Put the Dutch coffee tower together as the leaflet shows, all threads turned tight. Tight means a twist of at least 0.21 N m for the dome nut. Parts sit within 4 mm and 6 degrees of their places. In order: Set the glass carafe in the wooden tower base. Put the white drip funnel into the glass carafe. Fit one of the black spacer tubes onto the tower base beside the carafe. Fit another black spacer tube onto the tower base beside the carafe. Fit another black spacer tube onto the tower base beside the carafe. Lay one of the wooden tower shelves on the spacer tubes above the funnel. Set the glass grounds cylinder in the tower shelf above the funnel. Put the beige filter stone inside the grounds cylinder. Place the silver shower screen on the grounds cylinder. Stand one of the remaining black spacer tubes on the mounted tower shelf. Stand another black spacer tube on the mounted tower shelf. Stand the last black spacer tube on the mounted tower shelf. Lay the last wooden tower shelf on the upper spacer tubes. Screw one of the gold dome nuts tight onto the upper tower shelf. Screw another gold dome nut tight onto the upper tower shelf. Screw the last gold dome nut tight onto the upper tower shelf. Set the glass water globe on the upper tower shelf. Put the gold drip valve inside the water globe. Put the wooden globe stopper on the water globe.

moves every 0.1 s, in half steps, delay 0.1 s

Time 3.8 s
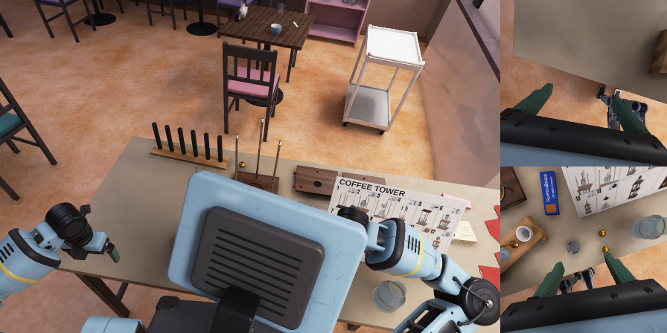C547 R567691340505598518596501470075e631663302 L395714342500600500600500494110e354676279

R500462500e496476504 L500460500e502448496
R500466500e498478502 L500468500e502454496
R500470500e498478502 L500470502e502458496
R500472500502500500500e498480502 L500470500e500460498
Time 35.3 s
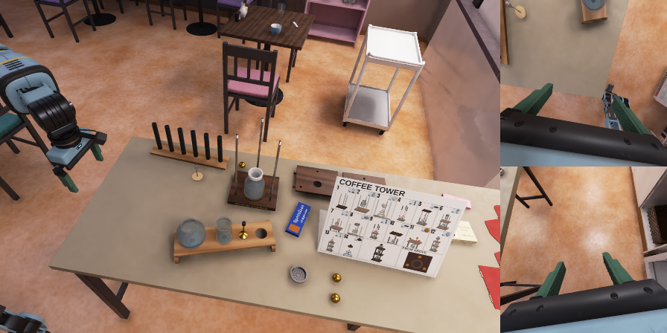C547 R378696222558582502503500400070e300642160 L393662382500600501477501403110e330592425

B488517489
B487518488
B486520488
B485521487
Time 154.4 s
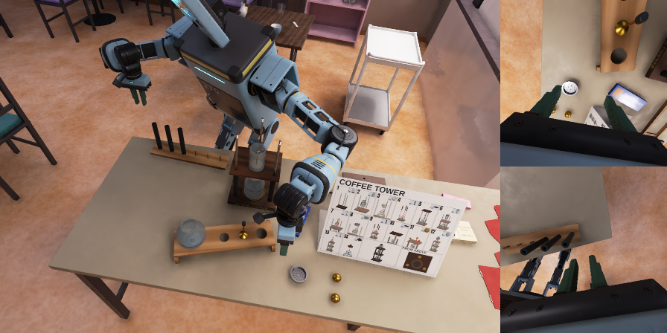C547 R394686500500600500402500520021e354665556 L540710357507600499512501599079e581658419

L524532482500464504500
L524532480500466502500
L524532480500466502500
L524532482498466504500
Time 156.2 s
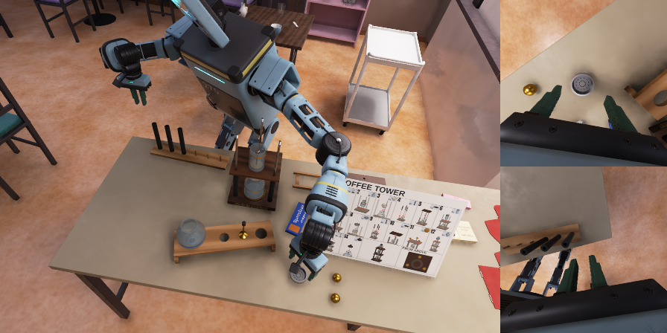C547 R394686500500600500402500520021e354665556 L556730345500600500440500580079e578664418

L502526500e496500498
L502536500
L502542500
L502546500
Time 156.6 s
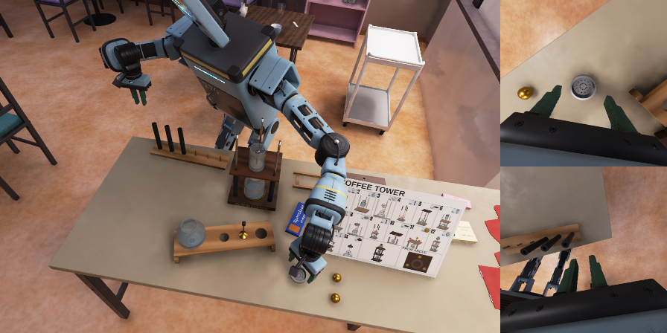C547 R394686500500600500402500520021e354664557 L556736345500600500440500580079e577665417

L502544500
L502538500
L502528500
L502518500
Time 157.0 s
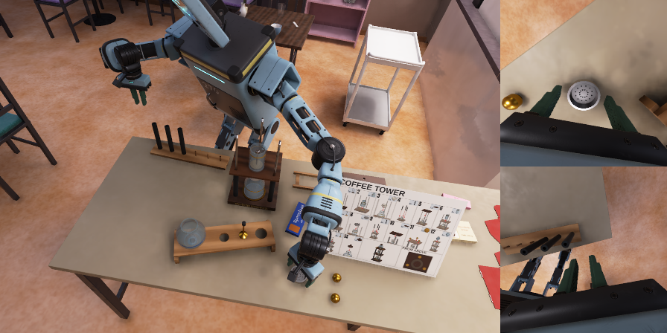C547 R394686500500600500402500520021e354664557 L557746345500600500440500580079e574669417

hold
hold
L500500500500500500475
hold
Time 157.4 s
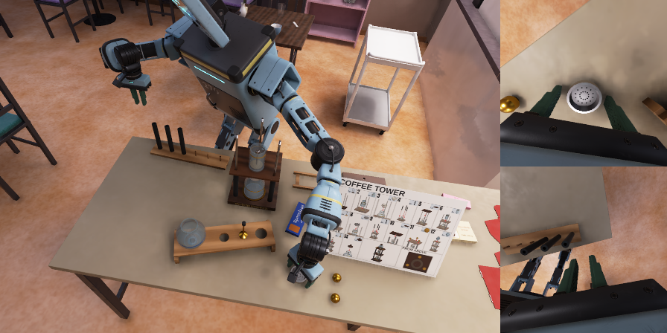C547 R394686500500600500402500520021e354664557 L557747345500600500440500580079e574670417

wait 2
L500500500500500500493
hold
L498498500
L500488500
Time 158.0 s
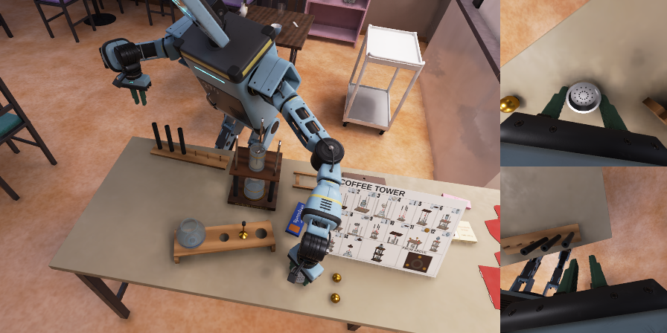C547 R394686500500600500402500520021e354664557 L557747345500600500440500580058e574670417

L500476500
L500470500
L502472500
L500484500
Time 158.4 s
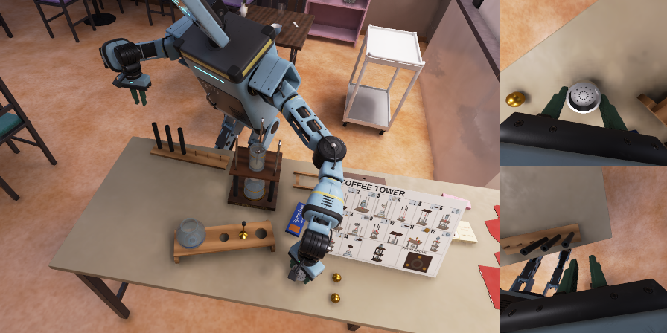C547 R394686500500600500402500520021e354664557 L557742345500600500440500580058e575668417

hold
L500500500
hold
L500498502
L492488508
L480476514
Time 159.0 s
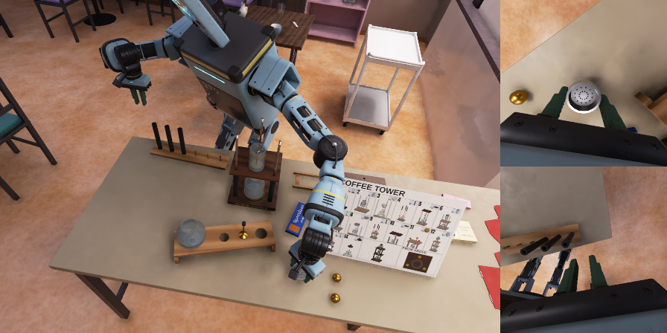C547 R394686500500600500402500520021e354664557 L557741345500600500440500580058e576667417

L464456526
L448440538
L442428546
L438426548
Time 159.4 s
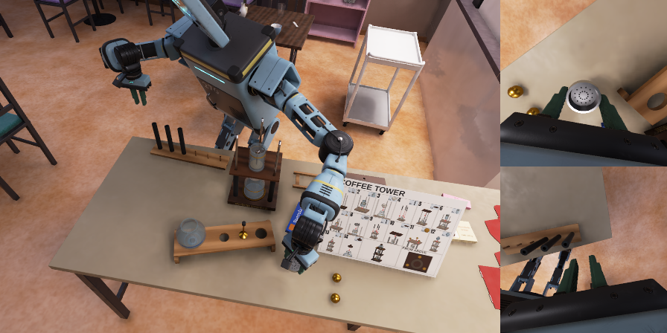C547 R394686500500600500402500520021e354664557 L549732350500600499440500580058e580663419

L438426548
L436426550500502498500
L436424550
L436424548
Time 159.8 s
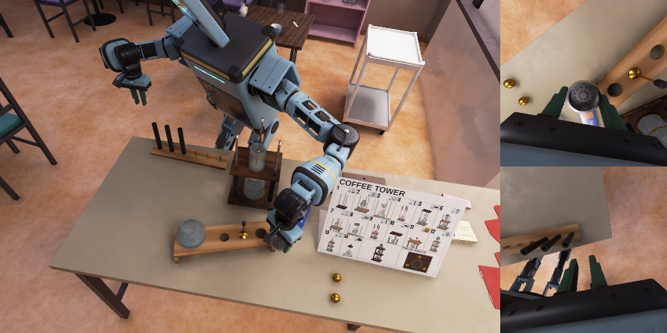C547 R394686500500600500402500520021e354664557 L535716361500600499440501580058e583658421

L436426548
L438428548
L436426548e470494478
L436426548e462494474
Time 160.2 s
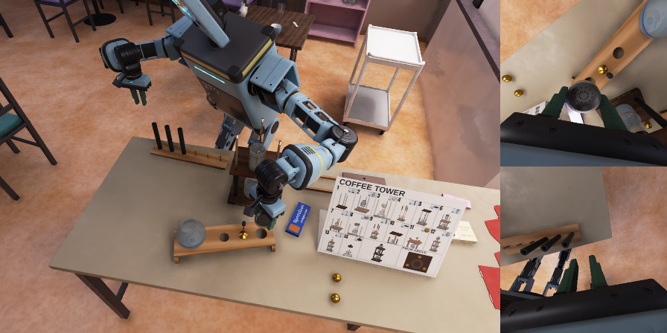C547 R394686500500600500402500520021e354664556 L521699372500600499440501580058e580658419

L438426546
L438428548
L436428548500502500500e448476472
L436428548e452454476
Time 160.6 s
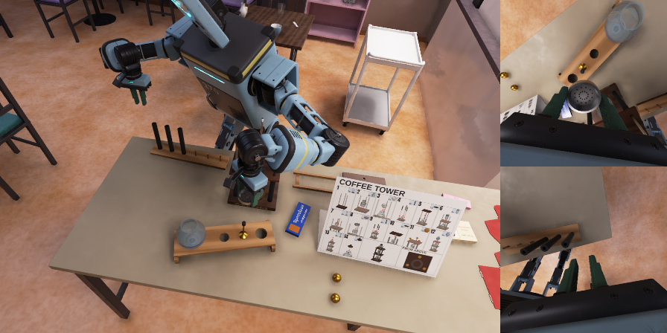C547 R394686500500600500402500520021e354665556 L507683382500600499440500580058e571657413

L440428546e454448480
L444434542e454446484
L458450532e464454490
L474470520e476470494
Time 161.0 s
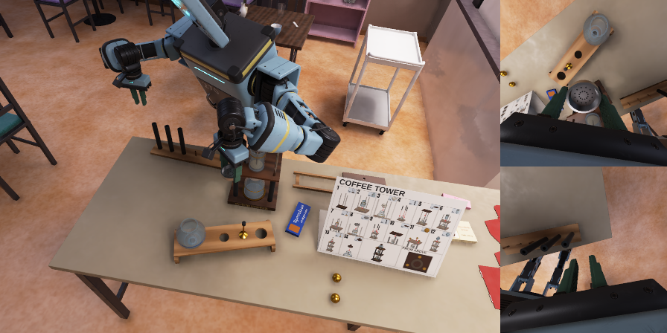C547 R394686500500600500402500520021e354665556 L493667392500600499441501580058e560646408

L488488508e490486498
hold
hold
hold
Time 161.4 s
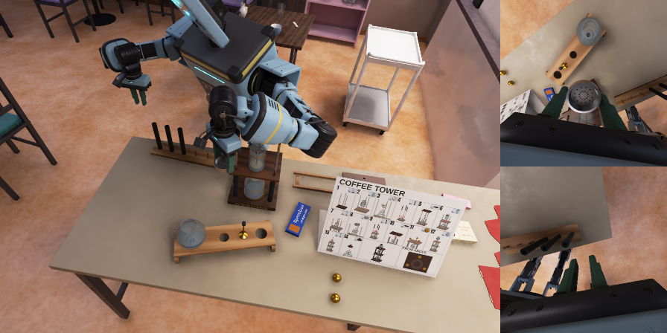C547 R394686500500600500402500520021e354665556 L489663395500600500441500580058e557642407

L500500500
B498502502
B493507504
B488512507
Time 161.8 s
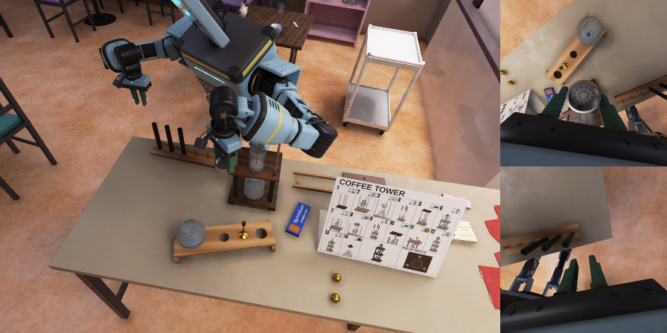C547 R395686499500600500402500519021e355665556 L490663395500600500440500580058e558642408

B484516510
B480520513
B475524516
B472527518
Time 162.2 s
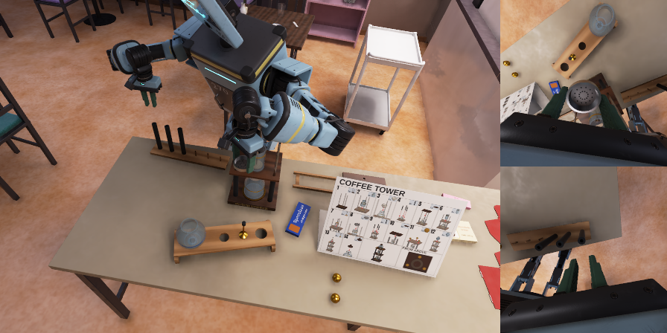C547 R407686497500600500401500516021e364665553 L506663396500600500438500578058e571642410

B469529519
B467531521
B465534522
B464535523
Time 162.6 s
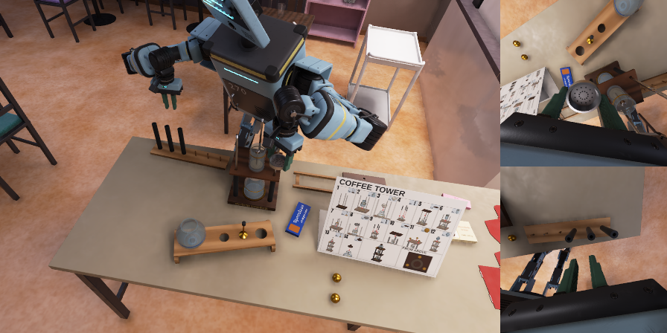C547 R430686494500600500400500510021e382665547 L535663399500600500433500574058e597642417

B463535523
B463535524
B463535523
B464534522
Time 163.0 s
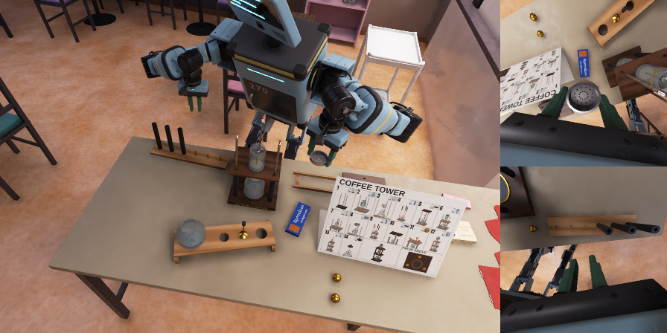C547 R456686492500600500400500503021e404665542 L568663405500600500428500569058e628642428

B466532521
B469530520
B472527518
B475524516
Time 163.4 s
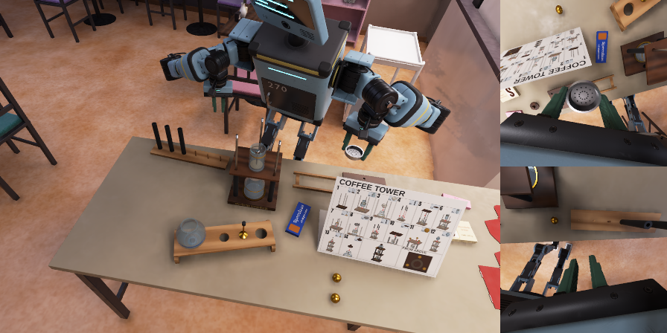C547 R480686492500600500400500496021e425665538 L596663412500600500423500564058e656642439

B479520513
B484516510
B488512508
B493508505
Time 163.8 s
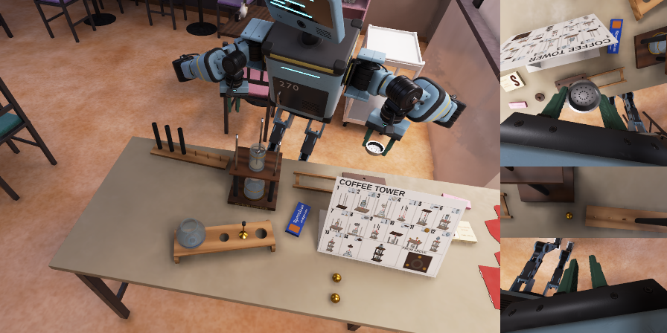C547 R493685493500600500400500492021e438665537 L613663418500600500421500561058e674642448

hold
hold
hold
hold
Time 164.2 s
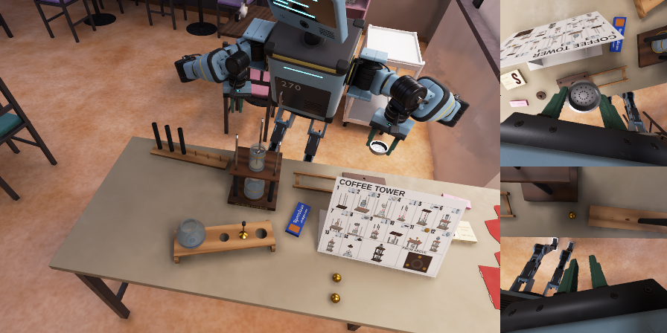C547 R495686493500600500400500492021e441665536 L615663418500600500421500561058e677642449

hold
hold
hold
hold
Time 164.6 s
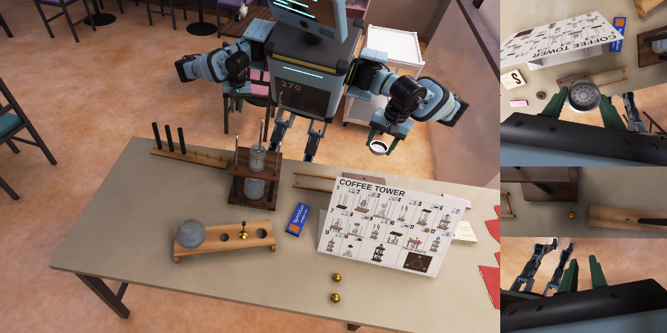C547 R495686493500600500400500492021e441665536 L615663418500600500421500561058e677642449

L486492504e492490496
Re500496500 L470484510500498500500e484474494
L446470520e468452490
L426460526500496500500e454438488
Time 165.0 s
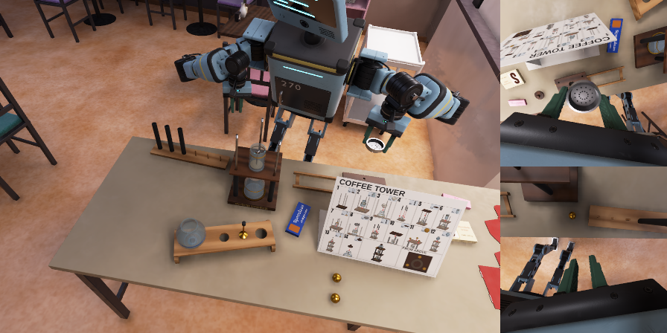C547 R495686493500600500400500492021e441664536 L611661420500600500420500560058e675639448

L412450529500496500500e442420492
L410452531500496500500e432422494
L410450531500494500500e430434496
L410452531500494502500e422448494
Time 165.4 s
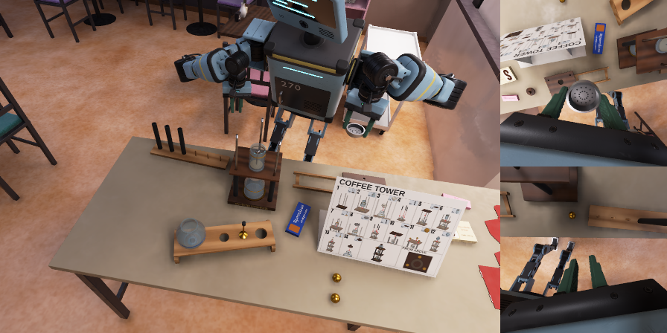C547 R495686493500600500400500492021e441664536 L591650426500600500418501557058e663623446

L408450529500496502500e416456495
L408450529500496500500e412458499
L410452531500496500500e410460505
L410452531500496500500e410462513
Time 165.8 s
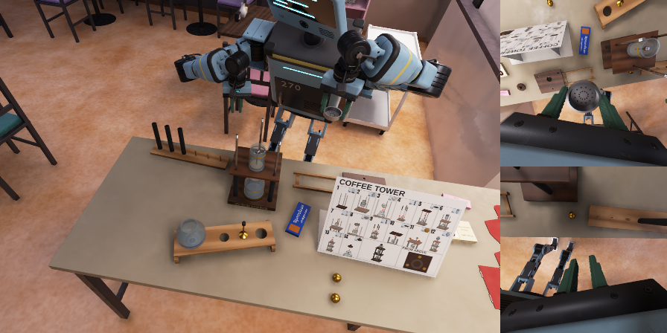C547 R495686493500600500400500492021e441664536 L571639433500600500416500554058e644613446

L408456529500496500500e406466517
L406458529500496502500e404470523
L402468525e402476529
L402480521500500500500
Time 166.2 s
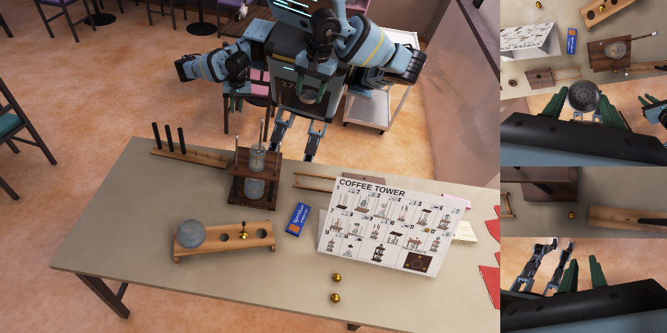C547 R495686493500600500400500492021e441664536 L550630439500600500414500551058e623605450

L408494515500502500500
L418516507500504502500
L434538496500506502500
L448560486500506500500
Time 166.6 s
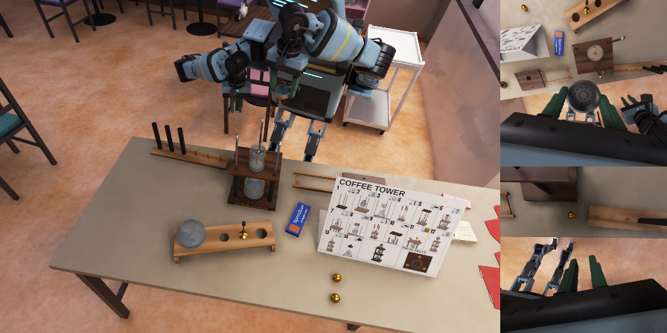C547 R495686493500600500400500492021e441664536 L531630442500600500415500553058e602604456

L462580478500506500500e480534488
L470594472498506502500
L476598470498506502500
L478598470500506500500
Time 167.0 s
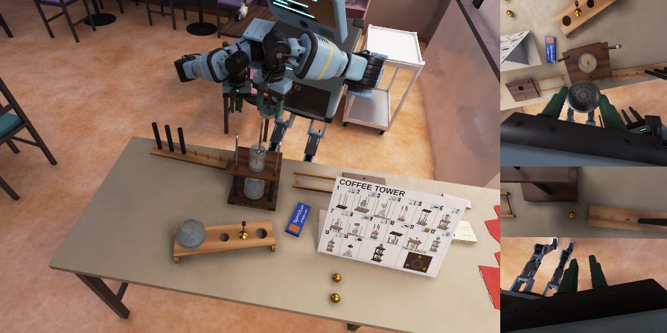C547 R495686493500600500400500492021e441664536 L523649437500600500418500557058e595612454

L478596472500508500500
L478590474500508500500e488546488
L484568480e490532494
L490542488500502500500e492518498
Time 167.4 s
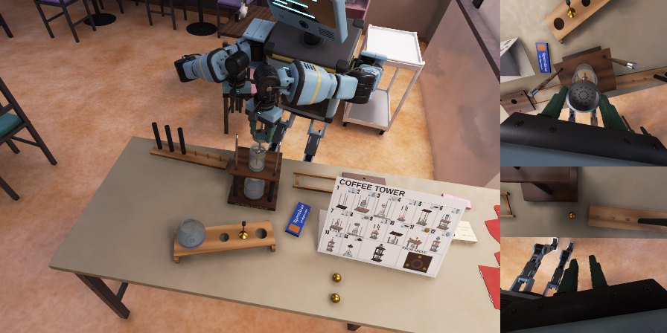C547 R495686493500600500400500492021e441664536 L518670431501600500421501561058e592623450

L496518494e496506500
L498504498e498504500
hold
hold
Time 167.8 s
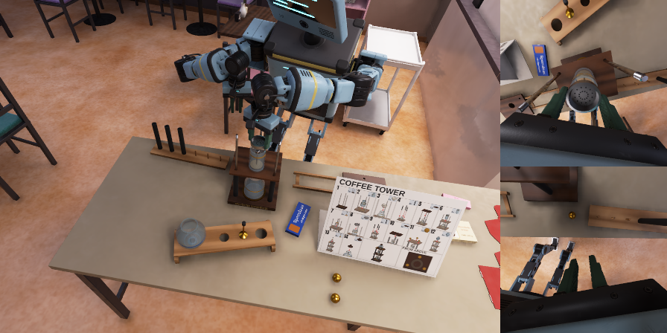C547 R495686493500600500400500492021e441664536 L517673430500600500421500562058e591626450

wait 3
L500500500
L500502500
L500506500500500502500
L500508502
L500510502
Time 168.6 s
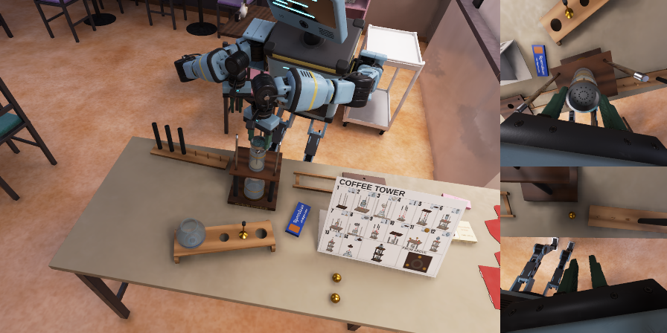C547 R495686493500600500400500492021e441664536 L517674430500600500421500562058e591627449

L500510502
L500510500
L500512500498500502500
L500512500
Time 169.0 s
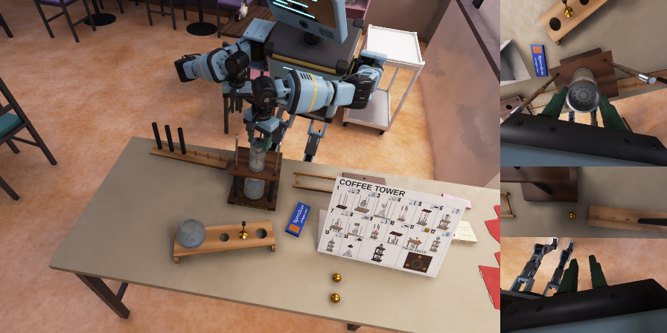C547 R495686493500600500400500492021e441664536 L517676430499600500421500562058e592628449

L502510500
L500510500
L500510500
L500508500
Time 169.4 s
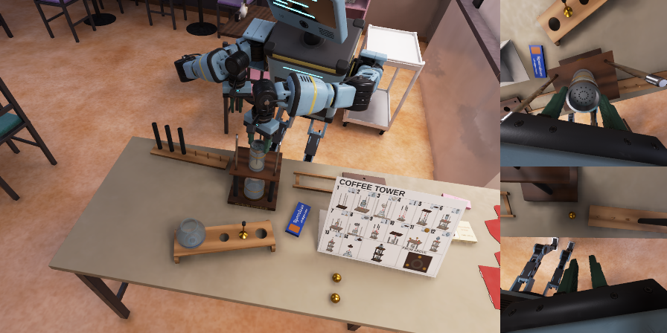C547 R495686493500600500400500492021e441664536 L517679430499600499421500562058e593629448

L500506500
hold
hold
R486506502496502500500e490494522 L500502500502500500514
R470512504490502500500e476482554 L500500500
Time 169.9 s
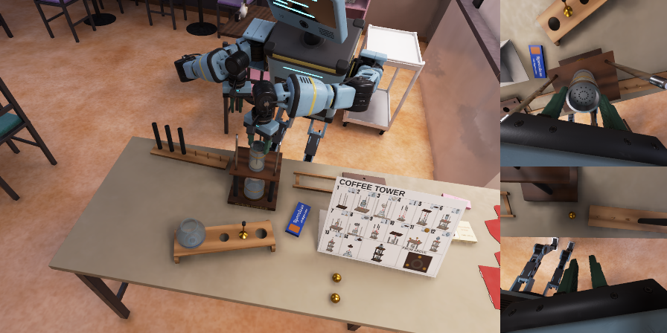C547 R495686493500600500400500492021e441664536 L517680430499600499421500562058e593629447

R444522510482504500500e463474598 L500488500500500500500
R422530514474508500500e465484630 L500468502
R410534515470508498500e475494650 L504444506
R406536515470508498521e489490656 L510424512
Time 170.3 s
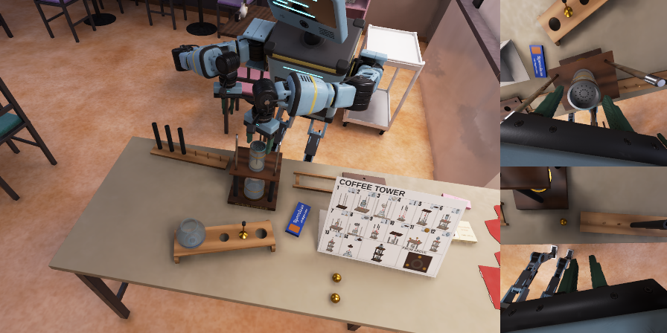C547 R483690494499599487400499496021e434661556 L517677430499600499421499562072e593628448

R406536515470510500500 L518414518
R408534513468510500500 L526410520
R406536509468508500500 L534422522e528456508
R406538505468508500500 L542438520e538460502
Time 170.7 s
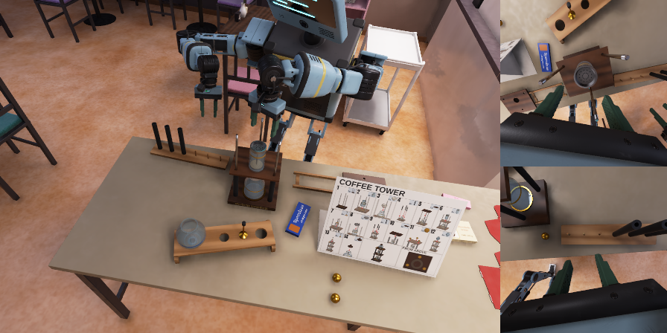C547 R462699498499594465400500503042e435656589 L521658433499600499421499562072e595619450

R410542489468510500500 L556462514e554474490
R416544475470510502500 L568484508
R432542470474508502500 L580510503500498500500
R446536472478506502500 L588526501
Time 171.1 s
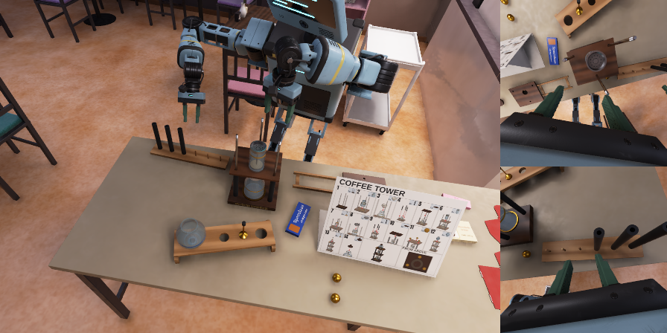C547 R442708497495583444400500509042e439650603 L533649437498600499421499562072e607613448

R472522482488504500500 L594538501e594516475
L594540499e598518483
R500500498 L594544499e594520489
L592546501
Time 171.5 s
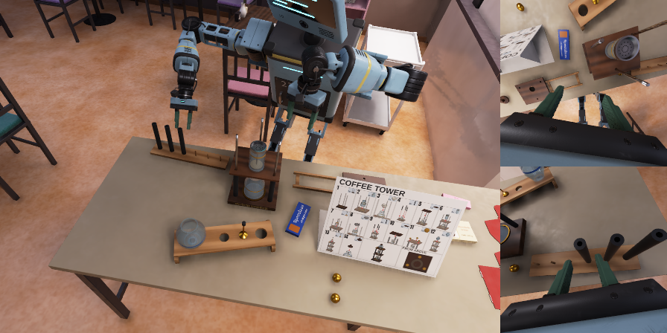C547 R435712493492577436401500512042e439650603 L553656437498600499421499561072e629616443

L588552503500500498500
L580558505
L572564506
L570572508
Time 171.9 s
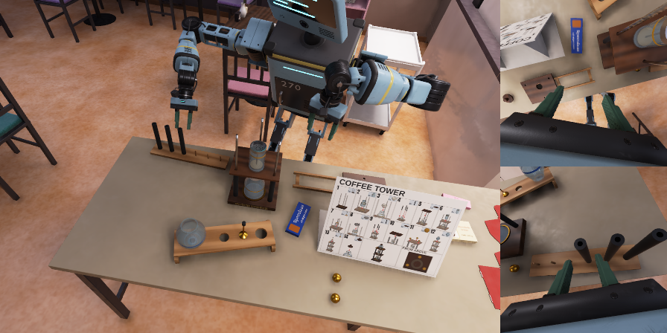C547 R435712493492577436401500512042e439650602 L572668438499600499421500561072e649623442

L568576510
L566578510e566540516
L564578510e566540520
L564576510e566542524
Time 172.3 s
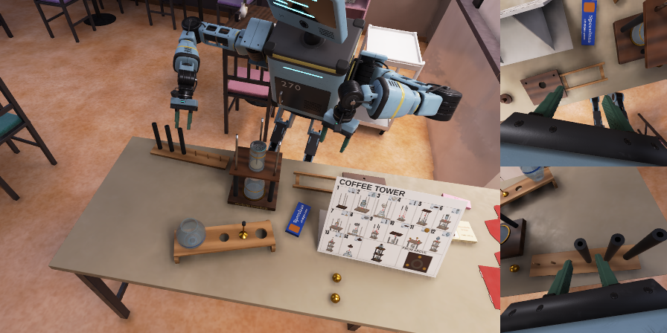C547 R435712493492577436401500512042e439650602 L588685440499600499421500561072e665633444

L562574510e564538528
L558568510500502500500
L542550506
L526530504
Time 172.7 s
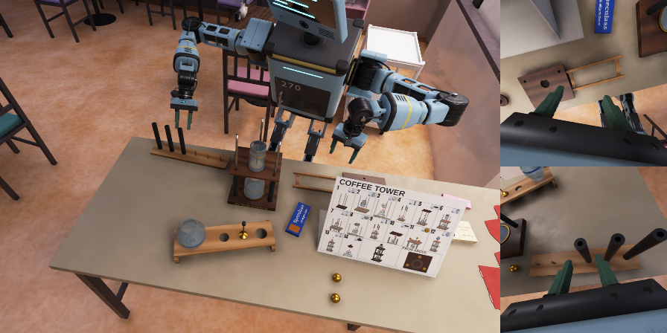C547 R435712493492577436401500512042e439651602 L601701443499600499421499562072e678642450

L512514502
hold
hold
hold
R500506496
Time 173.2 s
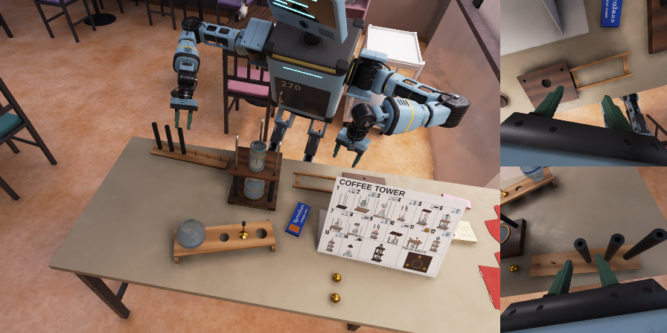C547 R435712493492577436401500512042e439650602 L605705444499600499422499562072e682644452

R498514490
R496526480
R494534474
R492538472
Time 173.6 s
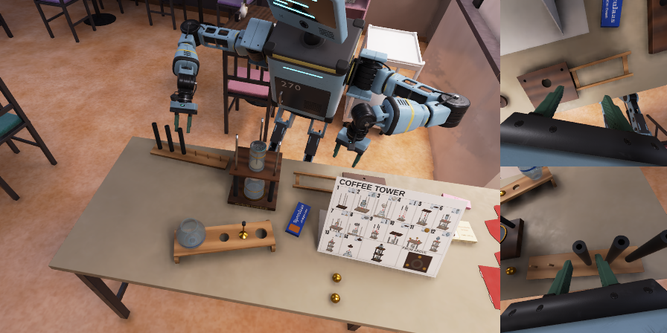C547 R434717490492577436401500512042e438653600 L605705444499600499422499562072e682644452

R494536474
R496528480
R498518488
R498508494
